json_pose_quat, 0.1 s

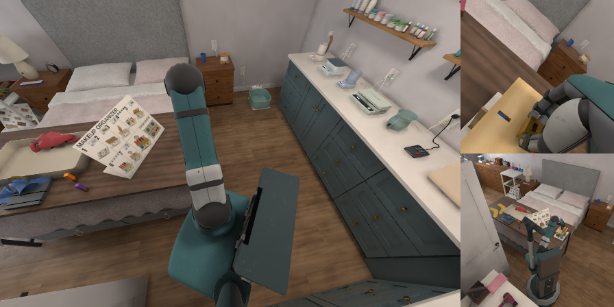R 417 -496 972, 4 4 -100, 50 -86 -1, 21, tips 16 28 124, 21 64 125, 5 64 125. Base. Head -70 55. Camera -35 105 1648, 20 -54 -82, -94 -34 0
{"arm": {"position": [0.417, -0.496, 0.972], "rotation": [0.012, -0.965, -0.260, -0.023], "gripper": 0.021, "thumb": [0.016, 0.028, 0.124], "index": [0.021, 0.064, 0.125], "middle": [0.005, 0.064, 0.125]}, "base": [0.000, 0.000, 0.000], "head": [-1.221, 0.958]}

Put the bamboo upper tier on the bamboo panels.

{"arm": {"position": [0.417, -0.496, 0.965], "rotation": [0.012, -0.964, -0.265, -0.018], "gripper": 0.007, "thumb": [0.017, 0.040, 0.121], "index": [0.020, 0.056, 0.123], "middle": [0.004, 0.060, 0.123]}, "head": [-1.220, 0.959]}
